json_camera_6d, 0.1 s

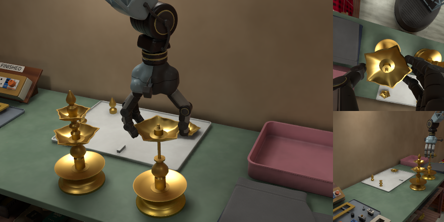R -25 38 1085, 1 88 47, -98 -9 20, 120, tips 0 -70 176, 30 50 178, 0 73 178, -30 50 178. Base. Camera 780, -2 -89 -46
{"arm": {"position": [-0.025, 0.038, 1.085], "rotation": [-0.221, 0.460, -0.860, -0.975, -0.092, 0.201], "gripper": 0.120, "thumb": [0.000, -0.070, 0.176], "index": [0.030, 0.050, 0.178], "middle": [0.000, 0.073, 0.178], "ring": [-0.030, 0.050, 0.178]}, "base": [0.000, 0.000, 0.000]}

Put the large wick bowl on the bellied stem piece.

{"arm": {"position": [-0.024, 0.065, 1.100], "rotation": [-0.221, 0.461, -0.859, -0.975, -0.091, 0.202], "gripper": 0.105, "thumb": [0.000, -0.049, 0.177], "index": [0.030, 0.037, 0.177], "middle": [0.000, 0.065, 0.180], "ring": [-0.030, 0.039, 0.177]}, "base": [0.000, 0.000, 0.000]}
